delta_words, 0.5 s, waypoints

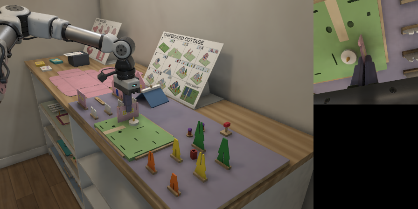R -110 407 857, 0 100 0, -58 0 82, 2. Base. Camera 481, 0 42 91, 100 1 0

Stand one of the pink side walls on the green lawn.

R down 1 tipaway 0 open 6 B500500500
